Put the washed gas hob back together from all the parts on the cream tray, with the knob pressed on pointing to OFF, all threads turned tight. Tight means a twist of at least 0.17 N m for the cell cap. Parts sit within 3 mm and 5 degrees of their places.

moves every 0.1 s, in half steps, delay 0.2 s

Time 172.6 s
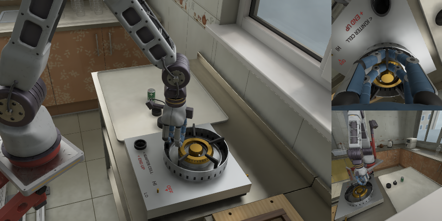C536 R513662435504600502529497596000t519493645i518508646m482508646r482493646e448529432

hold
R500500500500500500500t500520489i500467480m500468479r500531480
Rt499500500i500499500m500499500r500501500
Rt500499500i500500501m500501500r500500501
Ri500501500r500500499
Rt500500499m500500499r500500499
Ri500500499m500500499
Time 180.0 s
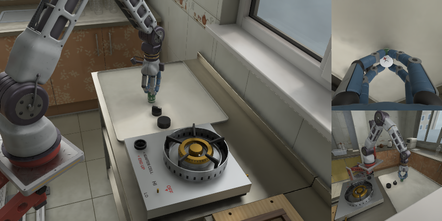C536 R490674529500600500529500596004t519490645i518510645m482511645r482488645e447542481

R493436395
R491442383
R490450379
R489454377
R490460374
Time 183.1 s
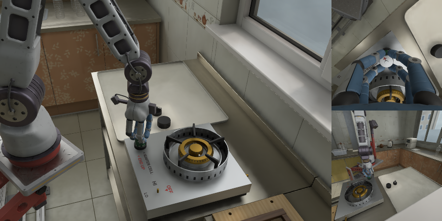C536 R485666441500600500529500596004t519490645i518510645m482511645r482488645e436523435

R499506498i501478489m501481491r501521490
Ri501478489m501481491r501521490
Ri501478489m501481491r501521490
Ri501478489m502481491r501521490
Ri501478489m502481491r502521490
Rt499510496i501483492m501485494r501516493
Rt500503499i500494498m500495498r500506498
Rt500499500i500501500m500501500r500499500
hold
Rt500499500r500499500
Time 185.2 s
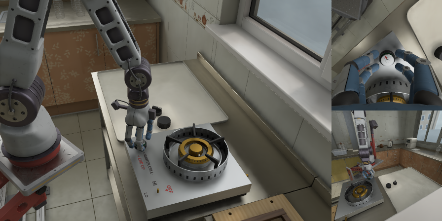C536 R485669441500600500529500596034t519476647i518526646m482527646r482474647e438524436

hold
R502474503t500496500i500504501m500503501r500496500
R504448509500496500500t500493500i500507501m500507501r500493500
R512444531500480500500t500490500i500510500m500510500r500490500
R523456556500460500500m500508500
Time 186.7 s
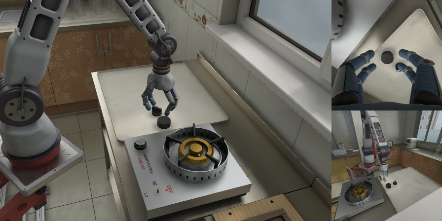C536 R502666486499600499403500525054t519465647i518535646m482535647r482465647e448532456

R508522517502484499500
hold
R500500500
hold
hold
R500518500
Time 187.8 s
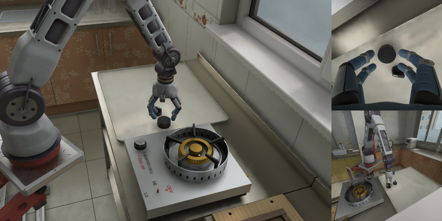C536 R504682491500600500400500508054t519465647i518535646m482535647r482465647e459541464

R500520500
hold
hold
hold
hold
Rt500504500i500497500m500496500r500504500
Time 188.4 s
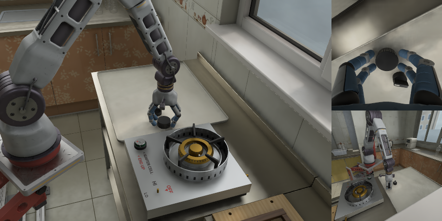C536 R504687491500600500400500508054t519465647i518535646m482535647r482465647e462543466

Rt500505500i500495500m500495500r500505500
Rt500505500m500495500r500506500
Rt500505500i500495500m500495500r500506500
Rt500505500i500495500m500495500r500506500
Rt500505500i500495500m500495500r500506500
Rt500505500i500495500m500495500r500506500
Rt500501500i500499500m500499500r500502500
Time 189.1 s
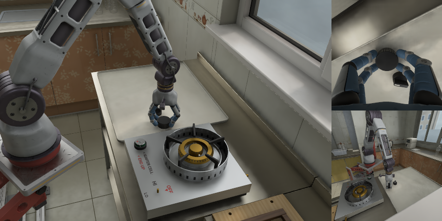C536 R504687491500600500400500508040t519473647i518528647m482528647r482474647e461543466

Rt500504498i500494498m500494498r500506498
Rt500508497i500488497m500488496r500511496
Rt500510497i500485496m500485495r500514495
Rm500486496
Rt500506499i500491498m500491498r500509498
hold
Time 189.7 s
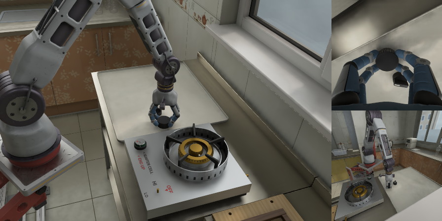C536 R504687491500600500400500508035t519475646i518526646m482525646r482476646e461543466

hold
R498474494
R492446483
R483422458500502500500
R475412434
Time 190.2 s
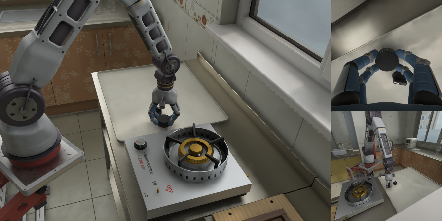C536 R503681489500600500400500508036t519475647i518527646m482525646r482476647e458540463

R466410413500504500500
R461422404t499508498i500490498m500490498r500511497
R458432396498502501500i500488497m500488497r500512496
R456440393498504501500t500509497i500487496m500487496r500513495
R455452388t500509497r500513496
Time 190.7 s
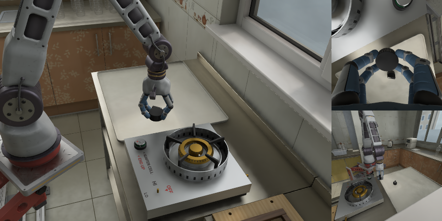C536 R495659466501600500401501511036t518475647i518527646m482526646r482476647e437525445

R459466393
R468490419498502501500
R478510449
R491512474
hold
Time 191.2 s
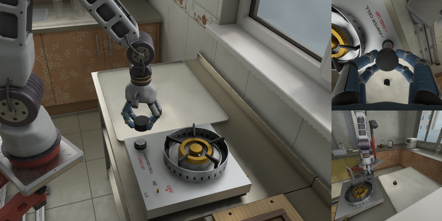C536 R486653442500600500401500513035t519475646i518526646m482525646r482476646e423520434

hold
hold
hold
R500502500
R500504500
R500518500
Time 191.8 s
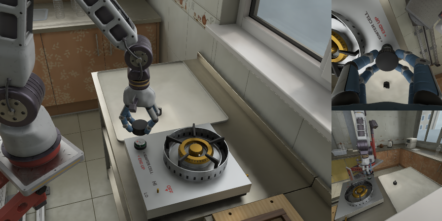C536 R485653441500600500401500513035t519475646i518526646m482525646r482476646e423520434

R500534500
R500546500
R498550501
R498542501
R500530500
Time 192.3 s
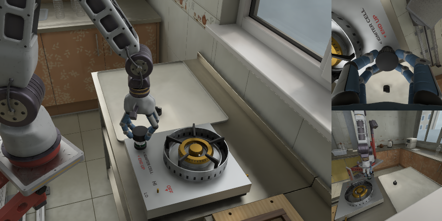C536 R485663441500600500401500513035t519475646i518526646m482525646r482476646e432522435

R500524500
R500522500
hold
R500504500
hold
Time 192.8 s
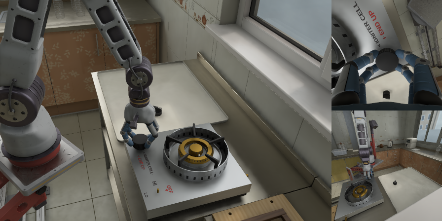C536 R485669442500600500401500513035t519476646i518526646m482525646r482476646e438524436

Rt499508498i500488497m500489497r500511497
Rt499509498i500487497m500487497r500513497
hold
R500502500500508500500
R500502500500546500500t500509497
R500502500500586500500
R500504500500608500500
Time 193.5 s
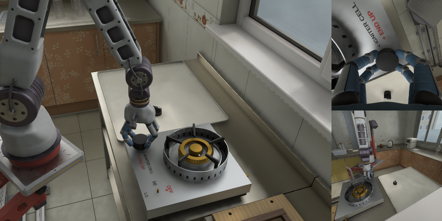C536 R485669442500600500404500527035t518475646i518527646m482526646r482477647e438524436

R500504500500612500500
R500502500500614500500
R500502500500614500500
R500504500500614500500
R500504500500612500500
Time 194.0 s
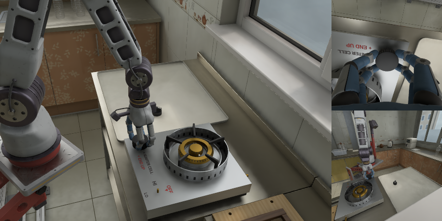C536 R485669441500600500472500596035t519475646i518526646m482525646r482476647e438524436

R501502502500612500500
R501502502500614500500
R501504502500614500500
R501504502500612500500
R501502502500612500500
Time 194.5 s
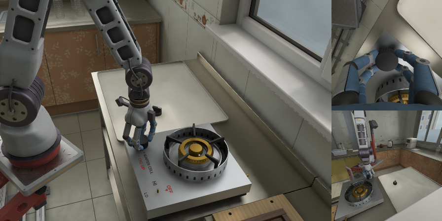C536 R485669441500600500569500573035t519475646i518526646m482525646r482476647e439524436

R501502502500614500500
R501504502500614500500
R501504502500614500500
R501502502500614500500
R501502502500612500500
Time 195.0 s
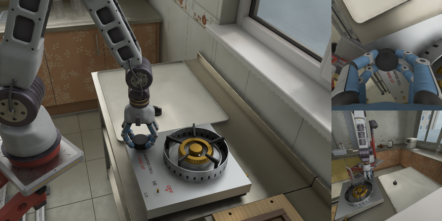C536 R485669441500600500598500478035t519475646i518526646m482525646r482476647e439524436

R501504502499612498500
R503502500499614498500
R503502500500614500500
R503504500500612500500
R503502500500612500500
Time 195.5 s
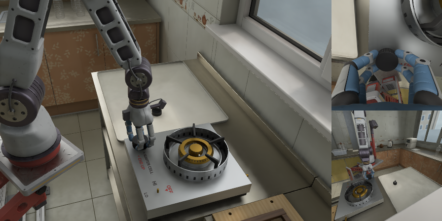C536 R485669441500600500530500405035t519475646i518526646m482525646r482476647e439524436

R503502500499614498500
R503504500499614498500
R503502500500612500500
R503502500500612500500
R502504499500606500500
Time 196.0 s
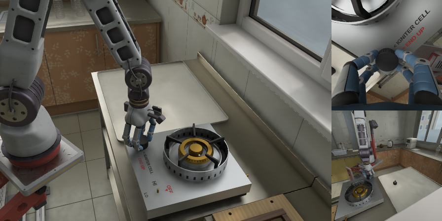C536 R485669442500600500434500425035t519475646i518526646m482525646r482476647e439524436

R502502499500568500500
hold
hold
hold
Rt500505499i500494499m500494499r500507498
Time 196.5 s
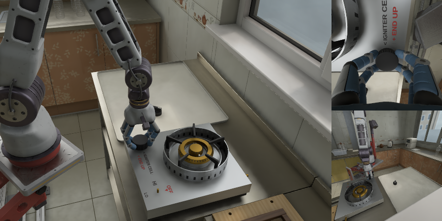C536 R485669442500600500406500467038t519474646i518528646m482527647r482475647e439524436

Rt500501500i500499500m500499500r500501500
Rt500499500i500501500m500501500r500499500
hold
Rt500499500i500501500m500501500r500499500
Rt500499500r500499500
Rt500495500i500504500m500504500r500496500
Rt500496500i500504500r500495500
Ri500503500m500504500
Ri500501500m500502500r500496500
R500500500500476500500r500498500
R500500500500432500500
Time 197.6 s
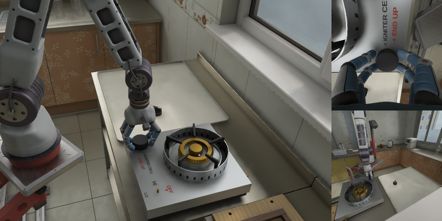C536 R485670441500600500406500467046t519469646i518532646m482531647r482470647e439525436

R500500500500400500500
R500500500500390500500t500499500
R500500500500388500500
R500500500500388500500
R500500500500388500500
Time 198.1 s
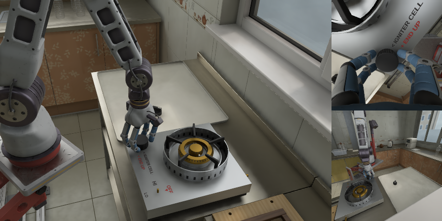C536 R485670441500600500453500412047t519469646i518532646m482532647r482468647e439525436

R500500500500388500500
R500500500502388499500
R500500500503388500500
R500500500500390500500
R500500500500388500500
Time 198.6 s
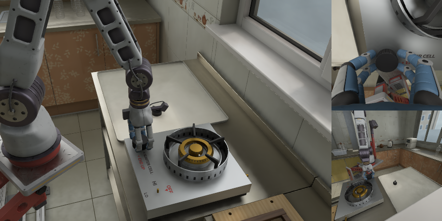C536 R485670441500600500553500415047t519468646i518532646m482532647r482468647e439525436

R500500500500388500500
R500500500500388500500
R500500500500388500500
R500500500500388500500
R500500500500388500500
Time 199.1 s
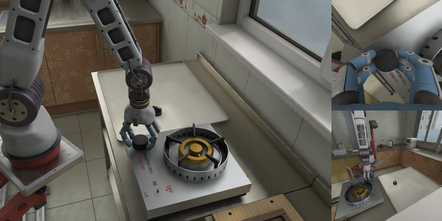C536 R485670441500600500600500503047t519468646i518532646m482532647r482468647e439525436

R500500500501388502500
R500500500501388502500
R500500500500390500500
R500500500502388499500
R500500500500388500500
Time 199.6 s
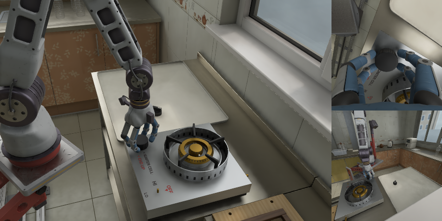C536 R485670441500600500548500588047t519468646i518532646m482532647r482468647e439525436

R500500500500388500500
R500500500500388500500
R500500500500388500500
R500500500500388500500
R500500500500388500500
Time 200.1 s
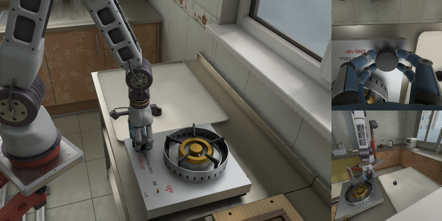C536 R485670441500600500448500586047t519468646i518532646m482532647r482468647e439525436

R500500500500388500500
R500500500500414500500
R500500500500458500500
hold
hold
